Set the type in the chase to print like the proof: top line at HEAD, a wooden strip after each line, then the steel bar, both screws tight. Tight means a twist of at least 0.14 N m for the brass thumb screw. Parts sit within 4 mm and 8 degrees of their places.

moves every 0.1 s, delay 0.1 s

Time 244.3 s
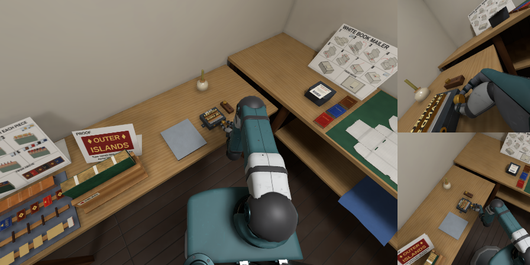C558 R539724406443525578582511556010t513530624i516564626m507545570e546622349 E498558

Rt501495500i499503499
Rt499496500i502502499
Rt493499500i507501500
Rt487503500i512497500
Rt486507500i513493500
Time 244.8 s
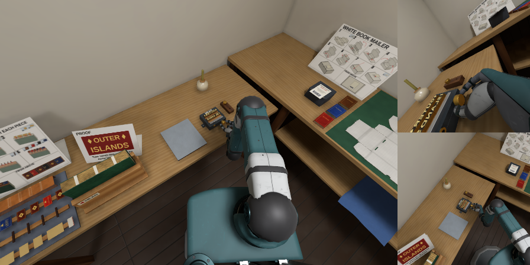C558 R539724406443525578582511556016t507525624i523567626m507545570e546622349 E498558

Rt491508500i508492500
Rt501510500i501491499
Rt508513499i494488497
Rt511514498i492486496
Rt512509499i494490497
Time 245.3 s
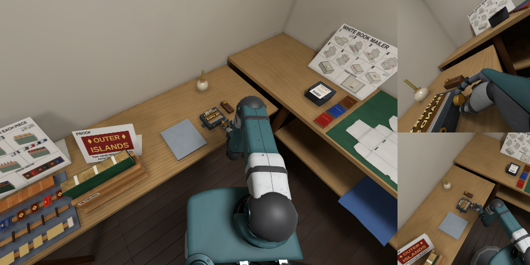C558 R539724406443525578582511556002t501534624i529557625m507545570e546622349 E498558

Rt513509499
Rt512509498i494490495
Rt512510497
Rt512511496i494489495
Rt511511496i494489495
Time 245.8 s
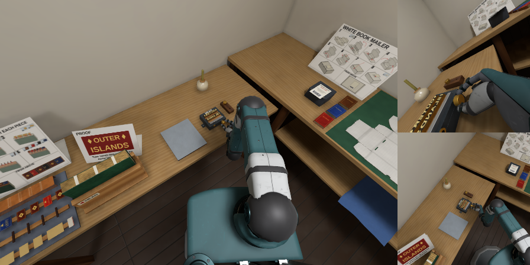C558 R539724406443525578582511556006t507531624i524561626m507545570e546622349 E498558

Rt511512496i494488495
R500500500t511513496
Ri498486495
Rt503498500i498501500
Rt501495500i499503500
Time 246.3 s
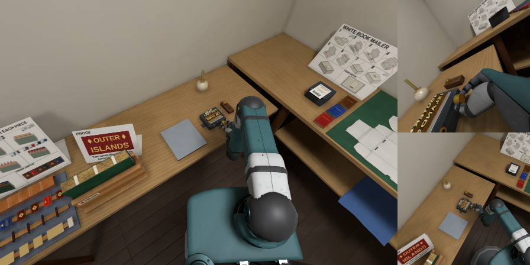C558 R539724406443525578582511556011t514529624i515565626m507545570e546622349 E498558

Rt500495500i501503500
Rt495497500i505502500
Rt489501500i510499500
Rt486506500i513494500
Rt488507500i511493500
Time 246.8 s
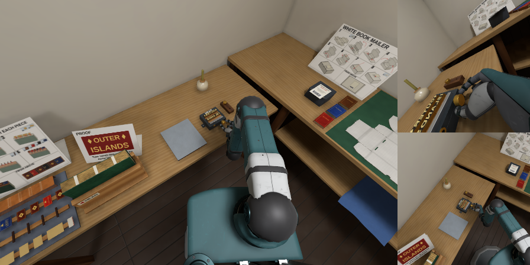C558 R539724406443525578582511556014t504526624i526565626m507545570e546622349 E498558

Rt497509500i504492499
Rt505512499i496489497
Rt511514498i492486495
Rt513509499i494489496
Ri495490497
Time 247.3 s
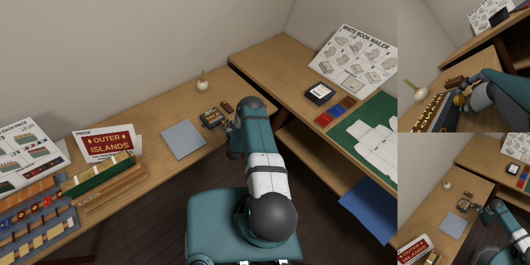C558 R539724406443525578582511556003t501534624i528558625m507545570e546622349 E498558

Ri494490496
Rt512510498
Rt513511497i494489495
Rt513512496i494488495
Rt513512496i494488495
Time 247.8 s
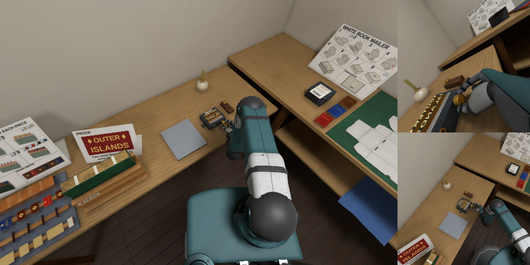C558 R539724406443525578582511556007t506531624i524561626m507545570e546622349 E498558

Rt512513496i495487495
Ri497486495
Rt505499500i497500500
Rt504496500i499502500
Rt502495500i499504500
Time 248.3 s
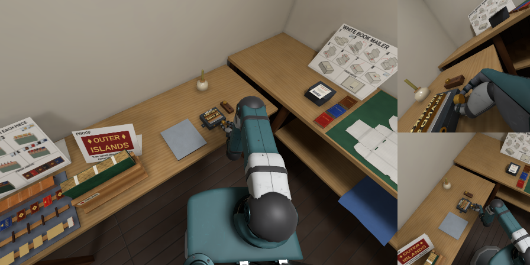C558 R539724406443525578582511556012t513528624i515565626m507545570e546622349 E498558

Rt498497500i503502499
Rt491500500i508500500
R500500500t487504500i513496500
Rt487507500i513493500
Rt493508500i507492499
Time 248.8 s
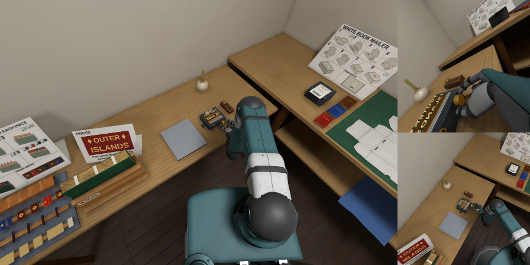C558 R539724406443525578582511556013t503527624i526565626m507545570e546622349 E498558

Rt502511499i499490498
Rt509513498i493487496
Rt511513498i492487496
Rt512509499i494490497
Rt512509499i494490496
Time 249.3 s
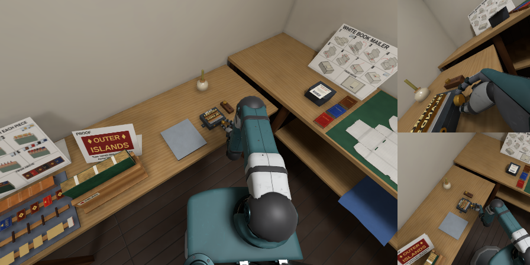C558 R539724406443525578582511556003t501534624i528558626m507545570e546622349 E498558

Rt512510498i494490496
Rt512510497i494490495
Rt511511496i494489495
Rt511512496i494488495
Rt511513496i495487495
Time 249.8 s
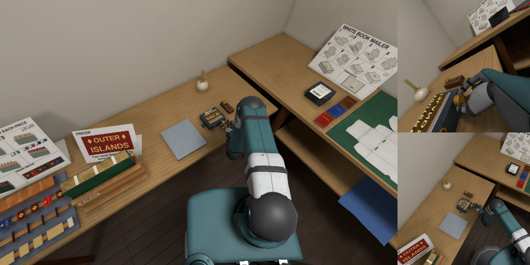C558 R539724406443525578582511556008t509530624i520563626m507545570e546622349 E498558

Ri497486495
hold
Rt502497500i498501500
Rt501494500i499504500
Rt500495500i501503500
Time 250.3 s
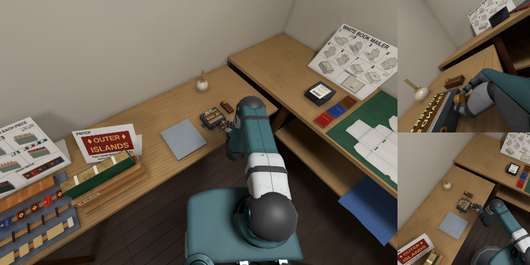C558 R539724406443525578582511557012t514528624i515566626m507545570e546622349 E498558

Rt494498500i506501500
Rt489502500i512497500
Rt486506500i513494500
Rt490508500i509492499
Rt498510499i502491498
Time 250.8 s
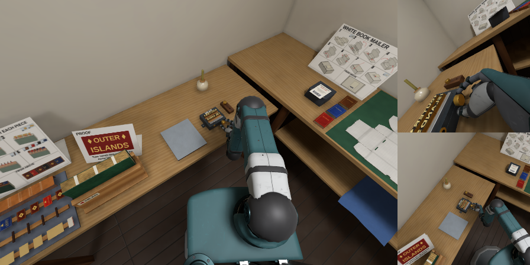C558 R539724406443525578582511556011t501528625i529563626m507545570e546622349 E498558

Rt507512499i496488497
Rt511513498i493487496
Rt512509499i493490497
Rt512508499
Rt512509498i494490496
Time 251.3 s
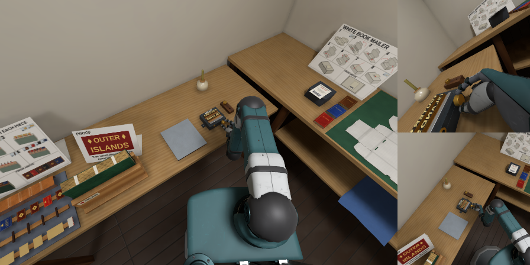C558 R539724406443525578582511556004t502533625i527559626m507545570e546622349 E498558

Rt512510497i494489495
Rt512511497i494489495
Rt512512496i494488495
Rt512513496i495487495
Rt511514496
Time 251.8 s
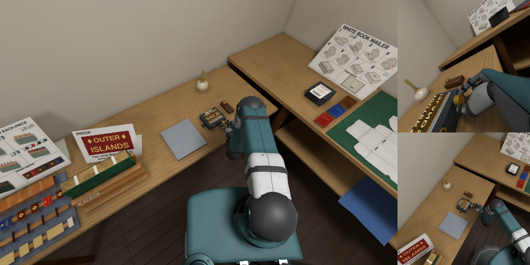C558 R539724406443525578582511556009t508530624i520563626m507545570e546622349 E498558

Rt510514496i498486495
Rt504499500i497500499
Rt503495500i499503499
Rt502495500i501503500
Rt497497500i504502500
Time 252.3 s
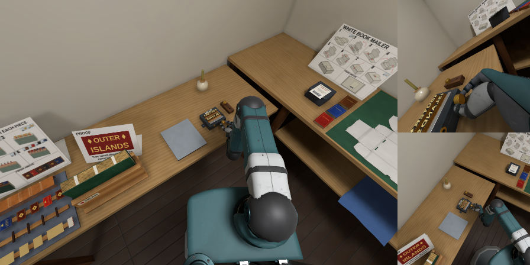C558 R539724406443525578582511556014t514526624i515566625m507545570e546622349 E498558

Rt490501500i509499500
Rt486505500i513495500
Rt487507500i512493500
Rt495508500i505492500
Rt504511499i497490498
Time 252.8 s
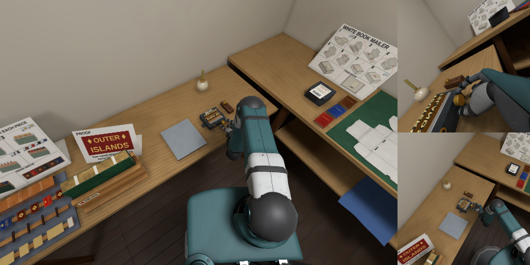C558 R539724406443525578582511556007t498531624i531561626m507545570e546622349 E498558

Rt511514498i493486496
Rt513509499i494489496
hold
Rt512509499i494490496
Rt512510498i493490496
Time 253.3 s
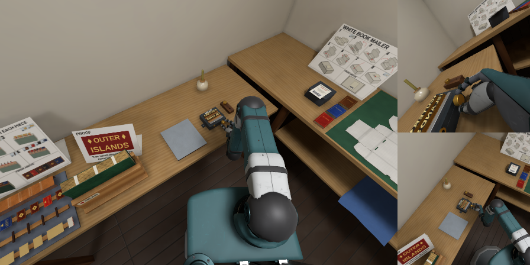C558 R539724406443525578582511556004t503532624i528558626m507545570e546622349 E498558

Rt513511497i493489495
Ri494489495
Rt512512496i494488495
Rt512513496
Ri497486495
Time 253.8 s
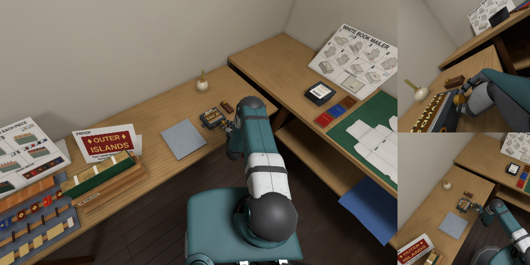C558 R539724406443525578582511556009t509530624i518564626m507545570e546622349 E498558

Rt505499500i497500499
Rt504496500i498502499
Rt503495500i499503500
Rt500496500i502502500
Rt493499500i507500500
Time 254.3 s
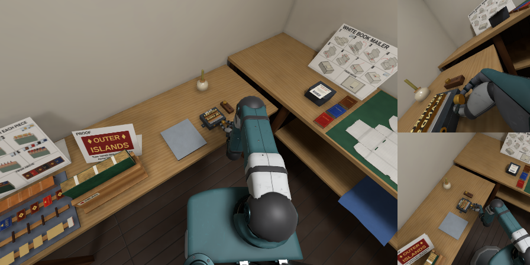C558 R539724406443525578582511556016t514525624i515567626m507545570e546622349 E498558

Rt487503500i512497500
Rt486507500i513494500
Rt491508500i508493500
Rt500510500i500491499
Rt508513499i494487497
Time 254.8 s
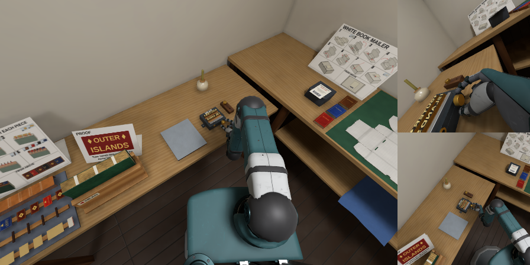C558 R539724406443525578582511556007t499531624i531561626m507545570e546622349 E498558

Rt511514498i493486496
Rt512509499i494489496
Rt512508499i494490496
Rt512508498
Rt512510497i494490495
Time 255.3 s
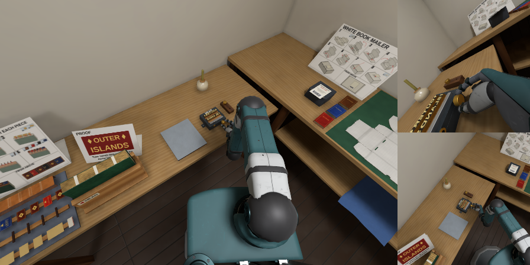C558 R539724406443525578582511556005t504532625i526559626m507545570e546622349 E498558

Rt513511497i494489495
Rt512511496i494488495
Rt511512496i495487495
R500500500t510513496i496486495
hold
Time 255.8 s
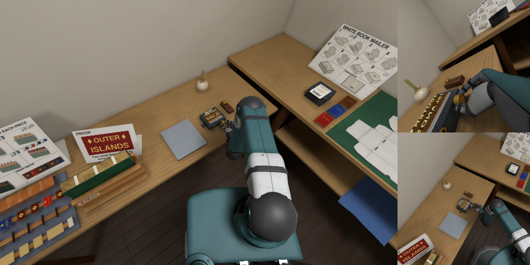C558 R539724406443525578582511556009t511530624i519563626m507545570e546622349 E498558

Rt503498500i498501499
Rt502494500i499503499
Rt501495500i500503500
Rt496497500i505501500
Rt489502500i510498500
